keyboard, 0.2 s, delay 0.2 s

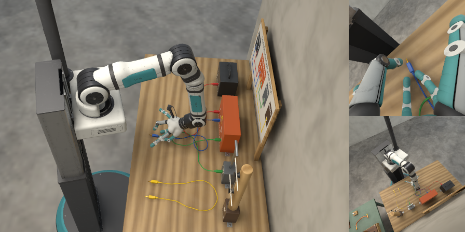R -5 1552 1105, -74 66 13, 65 75 -11, 40, tips 0 -28 147, 113 -36 129, 16 22 147, -16 22 147, -113 -36 129. Base. Camera 1600, 4 79 61, 100 -5 0

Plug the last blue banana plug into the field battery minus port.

> a3 f7 w1 x6 thumb 0 3 -1 middle -2 -3 -1 ring 1 -3 -1
